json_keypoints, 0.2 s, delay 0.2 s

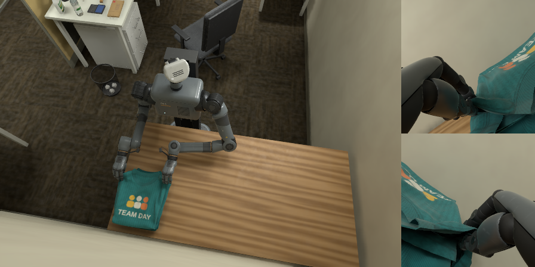R 531 -288 84, 63 0 -77, 77 -1 63, 0, tips 16 39 125, 24 57 127, 6 53 125, -13 47 121. L 513 -4 102, 64 -1 -77, -77 2 -64, 0, tips 16 -40 125, 24 -55 126, 6 -52 127, -13 -48 121. Base. Camera 811 265 1557, -41 -7 -91, -16 99 0
{"right": {"points": [454.9, -287.6, 177.1, 523.1, -287.7, 77.8, 538.6, -287.9, 90.5], "thumb": [16.1, 39.5, 124.6], "index": [24.3, 57.1, 126.7], "middle": [5.6, 52.9, 125.4], "ring": [-12.6, 47.4, 121.0]}, "left": {"points": [435.9, -2.1, 194.0, 505.1, -3.5, 95.5, 520.5, -3.8, 108.3], "thumb": [16.3, -40.5, 125.0], "index": [24.2, -55.1, 125.5], "middle": [5.6, -52.0, 126.6], "ring": [-12.6, -47.7, 121.3]}, "base": [0.0, 0.0, 0.000]}

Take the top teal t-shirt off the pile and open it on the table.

{"right": {"points": [457.0, -286.8, 201.1, 523.7, -287.6, 100.9, 539.4, -287.8, 113.3], "thumb": [21.6, 76.8, 105.2], "index": [22.5, 30.3, 114.8], "middle": [5.6, 41.1, 119.3], "ring": [-12.1, 47.1, 121.3]}, "left": {"points": [442.5, -1.8, 214.8, 508.9, -3.4, 114.3, 524.6, -3.8, 126.7], "thumb": [21.6, -79.8, 105.4], "index": [22.1, -32.8, 114.6], "middle": [5.6, -37.4, 118.3], "ring": [-12.6, -48.1, 121.3]}, "base": [-0.1, 0.0, 0.000]}
